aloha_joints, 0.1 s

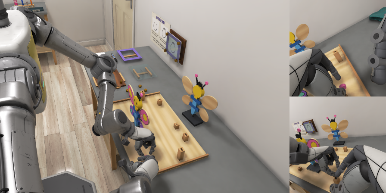R joints 0 86 -54 120 13 13 97, 399 -296 178, -15 75 -64, 98 20 0, 9, tips 16 33 134, 17 68 135, 7 47 80, -11 44 71. L joints 59 1 -96 93 14 -88 120, 476 -221 106, 6 -16 -99, -100 -3 -6, 10, tips 15 -32 134, 17 -70 136, 7 -47 80, -11 -43 71. Torso joints 804. Base. Camera 192 -793 901, 33 72 -60, 92 -38 4
[1.031, 0.017, -1.677, 1.625, 0.247, -1.534, 2.090, 0.10, 0.015, -0.032, 0.134, 0.017, -0.070, 0.136, 0.007, -0.047, 0.080, -0.011, -0.043, 0.071, 0.009, 1.504, -0.946, 2.101, 0.219, 0.222, 1.686, 0.08, 0.016, 0.033, 0.134, 0.017, 0.068, 0.135, 0.007, 0.047, 0.080, -0.011, 0.044, 0.071, 0.804, 0.000, 0.000, 0.000]

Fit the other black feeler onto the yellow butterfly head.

[1.013, 0.009, -1.693, 1.586, 0.229, -1.504, 2.094, 0.10, 0.016, -0.032, 0.134, 0.017, -0.070, 0.136, 0.007, -0.046, 0.079, -0.011, -0.043, 0.071, 0.008, 1.504, -0.946, 2.101, 0.219, 0.222, 1.686, 0.08, 0.016, 0.033, 0.134, 0.016, 0.068, 0.135, 0.007, 0.047, 0.080, -0.011, 0.044, 0.071, 0.804, 0.000, 0.000, 0.000]
